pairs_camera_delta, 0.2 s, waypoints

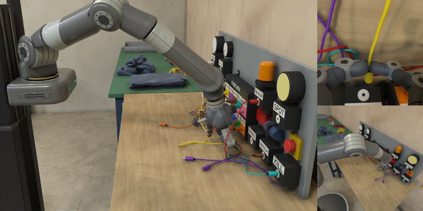R 253 146 1222, 28 84 45, -20 -41 89, 0, tips 0 -14 157, 30 105 172, 0 9 159, -30 94 177. Base. Camera 573, -1 -95 -32

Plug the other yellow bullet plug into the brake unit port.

position x=+14 y=+6 z=+2 rotation rx=-0.4 ry=+0.1 rz=-0.4 thumb thumb_x=+0 thumb_y=+9 thumb_z=-5 index index_x=+0 index_y=+4 index_z=-3 middle middle_x=+0 middle_y=-14 middle_z=-8 ring ring_x=+0 ring_y=+0 ring_z=+0 | base forward=+0 left=+0 turn_left=+0.0
